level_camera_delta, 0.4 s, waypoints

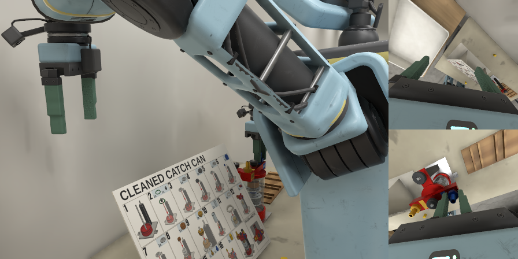R 205 327 1064, 1 100 0, 64 0 77, 24. L -199 103 569, 0 100 0, 10 0 99, 110. Base. Camera 515, 0 21 98, 100 2 0

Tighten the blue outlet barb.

R498500501501605501494 L499501501 B500500500
